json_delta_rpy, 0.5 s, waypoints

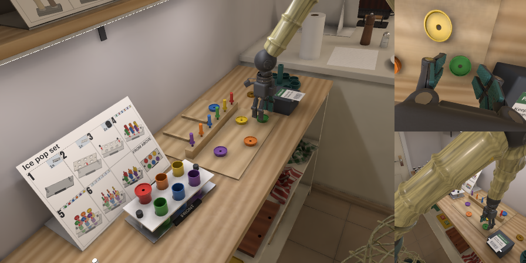R 612 -421 913, 0 1 -100, -40 -92 -1, 69. Base. Camera 493 711 1616, 29 -76 -58, -95 -30 -8

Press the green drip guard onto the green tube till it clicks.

{"arm": {"position": {"x": 0.3, "y": -1.0, "z": -25.6}, "rotation": {"roll": 0.0, "pitch": -0.1, "yaw": 0.0}}}
